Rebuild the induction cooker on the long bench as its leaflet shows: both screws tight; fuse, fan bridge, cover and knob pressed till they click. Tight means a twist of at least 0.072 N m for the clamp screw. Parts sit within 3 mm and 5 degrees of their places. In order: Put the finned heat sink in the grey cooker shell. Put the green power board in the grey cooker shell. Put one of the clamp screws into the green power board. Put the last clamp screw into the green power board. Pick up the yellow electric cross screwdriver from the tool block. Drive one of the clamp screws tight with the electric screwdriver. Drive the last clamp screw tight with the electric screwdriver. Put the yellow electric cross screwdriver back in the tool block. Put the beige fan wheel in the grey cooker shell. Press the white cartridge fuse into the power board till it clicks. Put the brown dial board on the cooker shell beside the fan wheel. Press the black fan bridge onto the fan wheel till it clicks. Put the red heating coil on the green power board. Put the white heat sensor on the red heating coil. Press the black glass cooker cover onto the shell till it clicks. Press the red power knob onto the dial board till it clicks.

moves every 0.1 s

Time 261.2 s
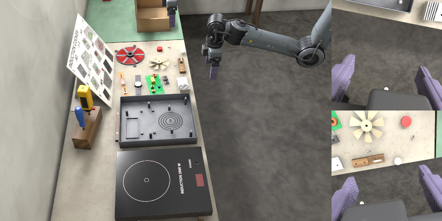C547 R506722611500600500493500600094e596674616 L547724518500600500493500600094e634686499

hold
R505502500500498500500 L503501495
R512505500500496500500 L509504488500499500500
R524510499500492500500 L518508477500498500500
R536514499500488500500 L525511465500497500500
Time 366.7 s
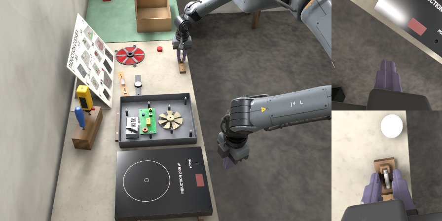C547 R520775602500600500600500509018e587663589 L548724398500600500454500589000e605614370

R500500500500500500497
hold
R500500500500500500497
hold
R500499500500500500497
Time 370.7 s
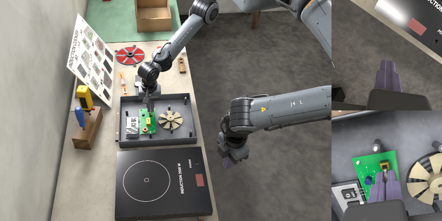C547 R481769503500600500600500507005e541679562 L548724398500600500454500589000e605614370

R500501500
R500503500
R500505499
R500505500
R499504500499500500510
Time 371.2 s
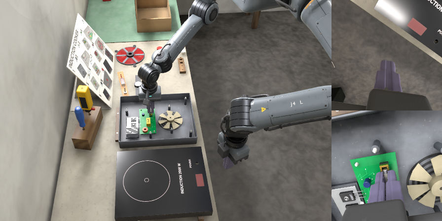C547 R481771503500600500600500507005e540679562 L548724398500600500454500589000e605614370

R499503500499500500506
hold
hold
hold
R500500500
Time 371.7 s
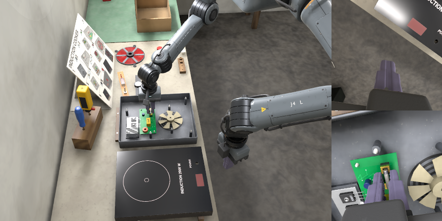C547 R481771503500600499600500507011e540679561 L548724398500600500454500589000e605614370

hold
hold
hold
R500497500
R500494500500500500497
R500495500
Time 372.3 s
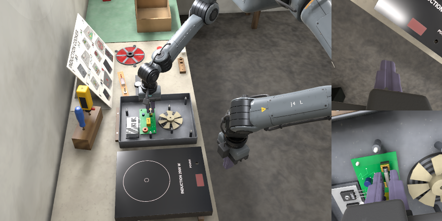C547 R481770503500600499600500507011e541679562 L548724398500600500454500589000e605614370

hold
hold
R500500500501500500497
R500500500
hold
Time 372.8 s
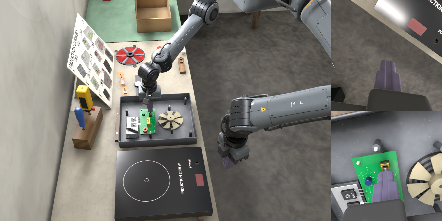C547 R481770503500600500600500506000e540679562 L548724398500600500454500589000e605614370

R500503500
R500506500
R500507500
R500507500
hold
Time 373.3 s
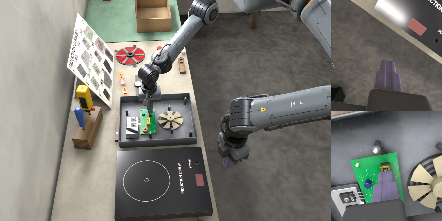C547 R481772503500600500600500506000e540679561 L548724398500600500454500589000e605614370

hold
R501502500
R501499500
R501497500
R500495500
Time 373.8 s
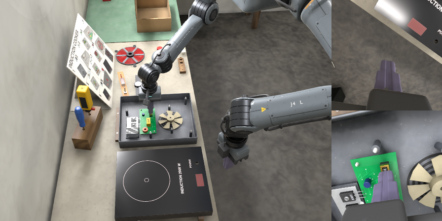C547 R481771503500600500600500507000e540679562 L548724398500600500454500589000e605614370

hold
hold
hold
R500491500
R498483503499500500538
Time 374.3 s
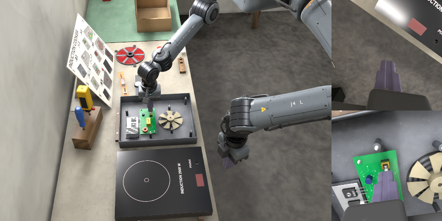C547 R481767503500600499600500507000e541679562 L548724398500600500454500589000e605614370

R491483515500499500500
R483487528500497500500
R475492537500496500500
R473497541500496500500
R472500543501496500500
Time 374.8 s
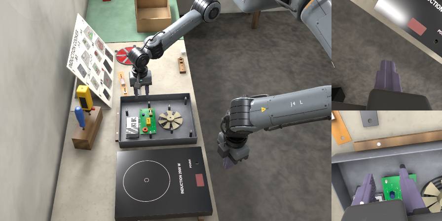C547 R470762521500600499599500512038e543679567 L548724398500600500454500589000e605614370

R471500544501496500500e490499508
R470500545500496500500e488499508
R471500545500496500500
R471499544500496500500
R471500543500496500500
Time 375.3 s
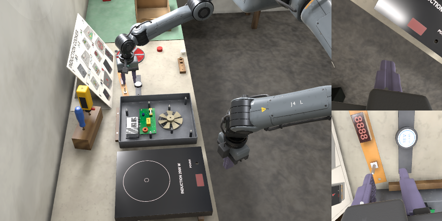C547 R454762546500600500598500520038e536679570 L548724398500600500454500589000e605614370

R472502541501497501500
R476505536501497501500
R486511523
R495515509500499500500
R500511501
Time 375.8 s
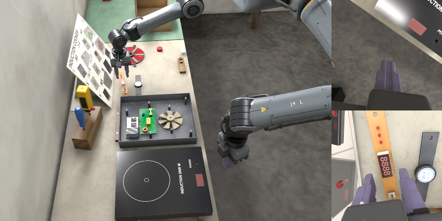C547 R445767559500600500597500524038e527677573 L548724398500600500454500589000e605614370

hold
hold
hold
R500506500
R500513500
R500519500
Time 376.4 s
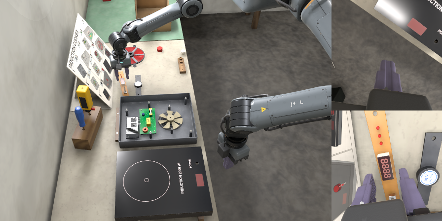C547 R445770558500600500597500524038e525677573 L548724398500600500454500589000e605614370

R500522500500501500500
R499518500
R499512500
R500505501
hold
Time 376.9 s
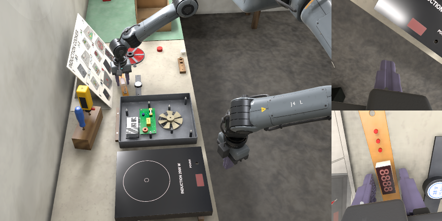C547 R445779558500600500597500523038e520676572 L548724398500600500454500589000e605614370

R500500500500500500462
hold
hold
hold
hold
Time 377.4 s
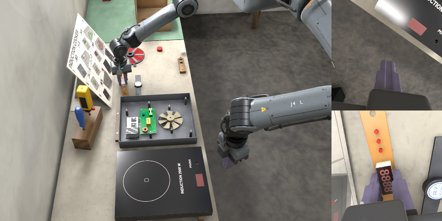C547 R445779558500600500597500523019e520676572 L548724398500600500454500589000e605614370

hold
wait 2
R500491500e505501505
R501481500
R503472499500497500500
R505468495500494500500
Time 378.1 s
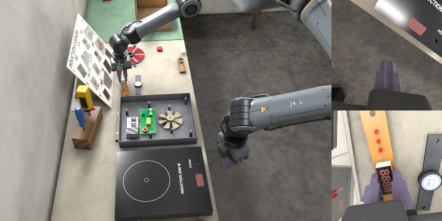C547 R445771558499600500597500525019e525677574 L548724398500600500454500589000e605614370

R510471491500490499500
R515477487500484499500
R521486482500477500500
R526493478500472500500
R528497477500470499500
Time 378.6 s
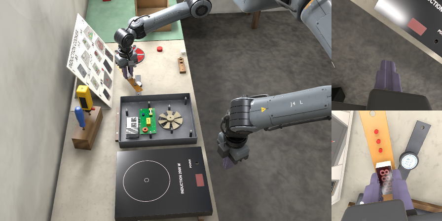C547 R455760550499600501582500557019e536678576 L548724398500600500454500589000e605614370

R528499477500469499500
R527500477500470499500e507498512
R527500477499470500500e504498513
R527500477499470500500
R528501477500470499500
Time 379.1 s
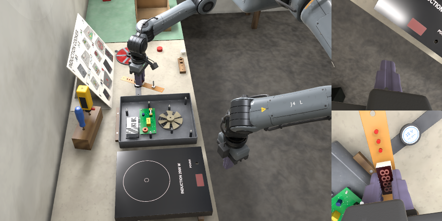C547 R470760537499600500537500593019e540678582 L548724398500600500454500589000e605614370

R528501476500470499500
R527500476500470500500
R528500478500470500500
R528500478500470499500
R527500476499470499500
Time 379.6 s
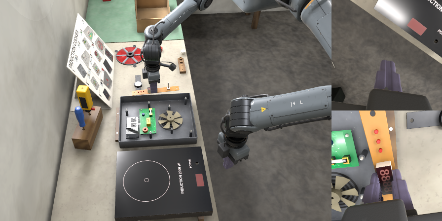C547 R486760525500600501479499598019e537676587 L548724398500600500454500589000e605614370

R527500476499470499500
R527500477500471500500e485498500
R528500477500470500500e483498498
R527500477500470500500
R528500477500471499500
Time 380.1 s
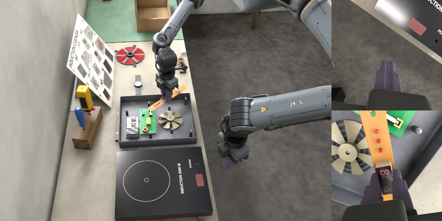C547 R501760512499600500429499570019e529675587 L548724398500600500454500589000e605614370

R528500477500470499500
R528500476500470500500
R527500476500470500500
R527500477500470499500
R527501478500472499500
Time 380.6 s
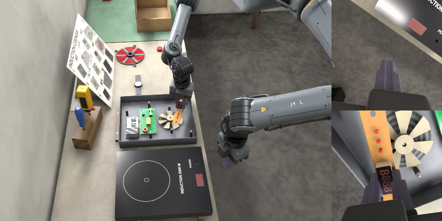C547 R517760499500600500402500520019e522676578 L548724398500600500454500589000e605614370

R524503480500475500500
R515508488500484500500
R506511495500493500500
R501507500
R500502500
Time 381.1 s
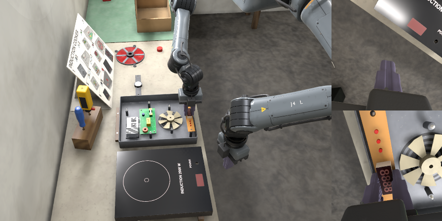C547 R524764493500600501400500493019e518676571 L548724398500600500454500589000e605614370

hold
hold
R499503500499501499500
R499506501
R500507501
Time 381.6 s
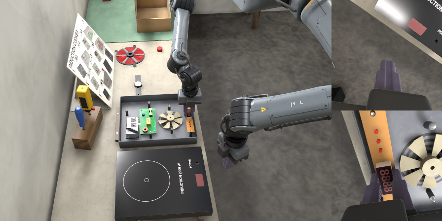C547 R524766493501600500400501494019e518675572 L548724398500600500454500589000e605614370

R500506500
R500504500
hold
hold
R500500500499500500513
hold
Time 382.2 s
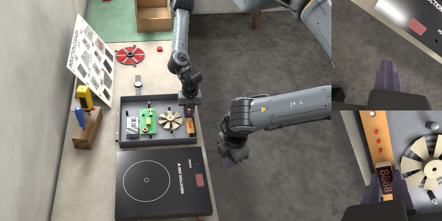C547 R524767493500600499400500494019e517675571 L548724398500600500454500589000e605614370

R500500500500500500500
hold
hold
hold
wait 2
R499491500
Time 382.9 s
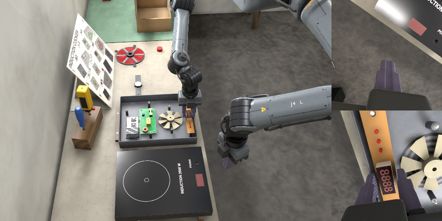C547 R524767493500600499400500494032e517675571 L548724398500600500454500589000e605614370

R499482501500500500524e502500505
R495475506
R488473513
R478482524
R469493533
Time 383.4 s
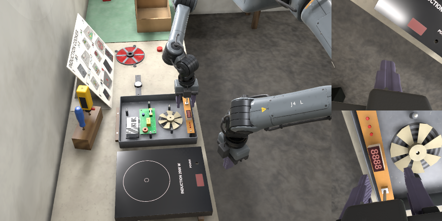C547 R518755499500600499400500494056e520675578 L548724398500600500454500589000e605614370

R464499538
R464500539
R464500538
R464501538
R464501538
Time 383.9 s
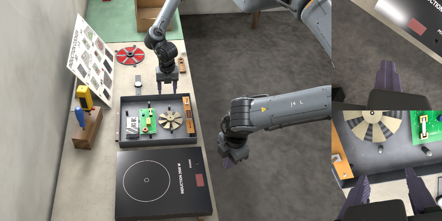C547 R498755520500600499400500494056e514669594 L548724398500600500454500589000e605614370

R464500538
R464500538
R464500538
R464500538
R465501537
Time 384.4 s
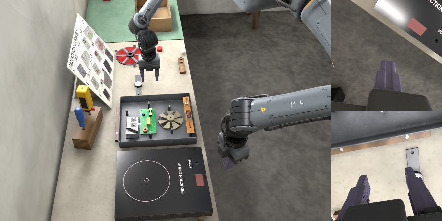C547 R478755541500600499400500494056e508660607 L548724398500600500454500589000e605614370

R467505535
R471510531
R479521522
R488531513
R496530505500499500500
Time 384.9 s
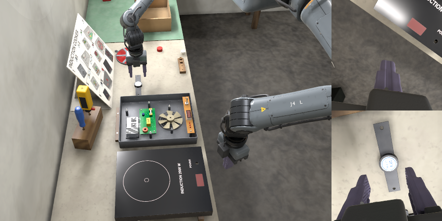C547 R465764555501600499400501494056e505657608 L548724398500600500454500589000e605614370

R499522501
R500512500
hold
hold
hold
